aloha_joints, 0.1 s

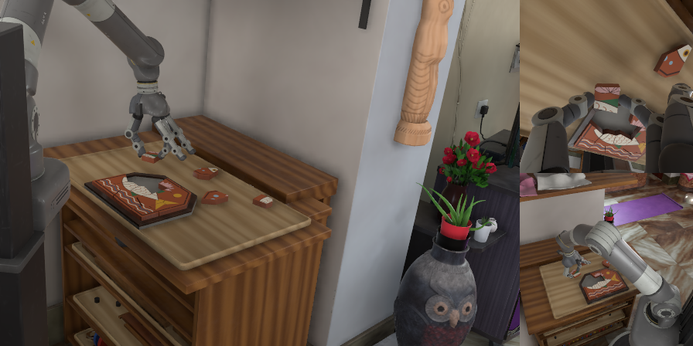R joints -9 42 -34 97 5 58 59, 591 -191 77, -7 -10 -99, -28 -95 12, 41, tips 0 -33 176, 30 114 166, 0 32 178, -30 112 167. Torso joints 710. Base. Camera -999 -486 706, 92 -2 -38, 3 -99 10
[-0.155, 0.739, -0.601, 1.700, 0.092, 1.007, 1.024, 0.27, 0.000, -0.033, 0.176, 0.030, 0.114, 0.166, 0.000, 0.032, 0.178, -0.030, 0.112, 0.167, 0.710, 0.000, 0.000, 0.000]

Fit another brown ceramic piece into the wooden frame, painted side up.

[-0.209, 0.688, -0.686, 1.853, 0.104, 0.948, 1.149, 0.17, 0.000, -0.030, 0.175, 0.030, 0.118, 0.163, 0.000, 0.028, 0.177, -0.030, 0.118, 0.162, 0.710, 0.000, 0.000, 0.000]
